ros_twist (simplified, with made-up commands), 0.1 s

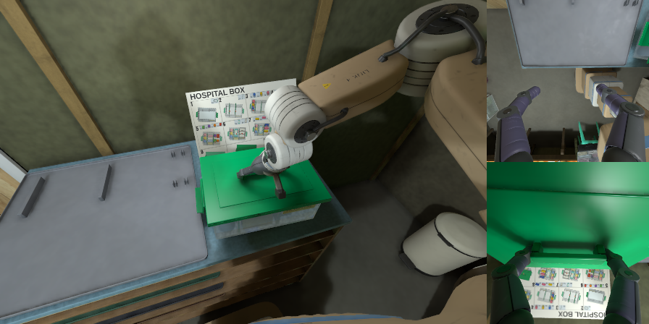R 450 -194 152, 51 -4 -86, 8 100 0, 105, tips 0 -60 146, 0 62 147. L 368 351 384, 0 0 -100, 0 -100 0, 91, tips 0 54 146, 0 -53 147. Base. Head -18 46. Camera 96 -24 600, 66 -22 -72, -31 -95 0

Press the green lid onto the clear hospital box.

right_twist: {linear: {x: -0.004, y: -0.001, z: -0.029}, angular: {x: 0.00, y: 0.00, z: 0.00}}
right_gripper: {position: 0.090}
right_thumb: {thumb_x: 0.000, thumb_y: 0.000, thumb_z: 0.000}
right_index: {index_x: 0.000, index_y: 0.000, index_z: 0.000}
left_twist: {linear: {x: 0.000, y: 0.000, z: 0.000}, angular: {x: 0.00, y: 0.00, z: 0.00}}
left_gripper: {position: 0.092}
left_thumb: {thumb_x: 0.000, thumb_y: 0.000, thumb_z: 0.000}
left_index: {index_x: 0.000, index_y: 0.000, index_z: 0.000}
cmd_vel: {linear: {x: 0.000, y: 0.000}, angular: {z: 0.00}}
head: {pan: 0.00, tilt: 0.00}
